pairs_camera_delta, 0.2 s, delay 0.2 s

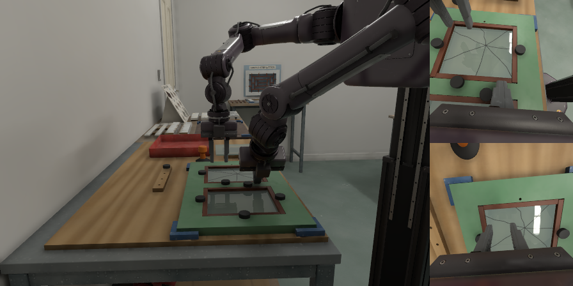R 13 49 924, 1 97 23, 100 -2 2, 34. L 118 99 802, 0 62 79, 100 -2 1, 0. Camera 330, -2 -97 -23

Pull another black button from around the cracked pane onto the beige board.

R: position x=+92 y=+5 z=-23 rotation rx=+0.0 ry=+0.1 rz=-0.4 | L: position x=+1 y=+14 z=+2 rotation rx=-1.3 ry=-0.3 rz=-0.3 grip=+1
